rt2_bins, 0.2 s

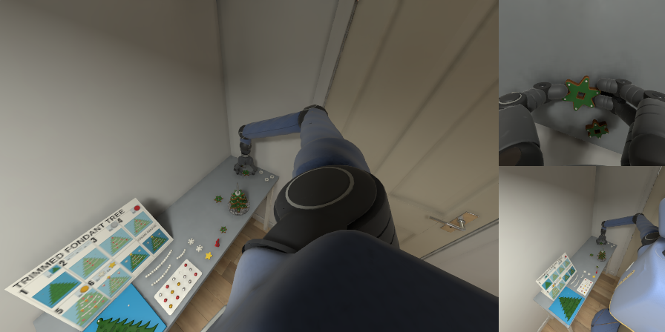R 625 -785 2, 1 1 -100, 89 46 1, 45, tips 0 -34 158, 15 33 160, -15 33 160. Base. Head -55 43. Camera 102 -79 899, 42 -60 -68, -82 -57 0

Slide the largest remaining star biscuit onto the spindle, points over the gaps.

0 128 128 128 128 128 128 215 128 131 128 128 123 127 128 127 128 128 128 128 128 128
